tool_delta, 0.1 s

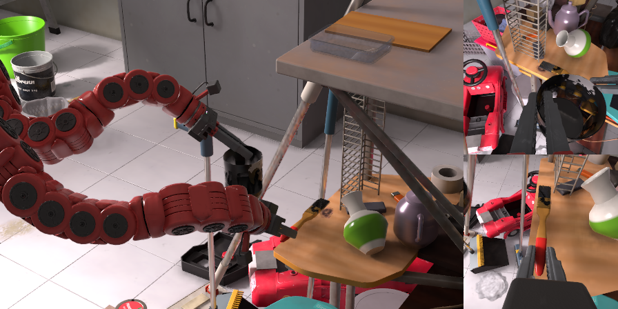R 88 974 1341, 47 66 59, 81 -6 -58, 15. L 7 863 1494, 77 63 -9, -4 -8 -100, 9. Camera 1015, -2 50 86, 100 3 0

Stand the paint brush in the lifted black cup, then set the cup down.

R534498446499500476485 L500500500500500500491
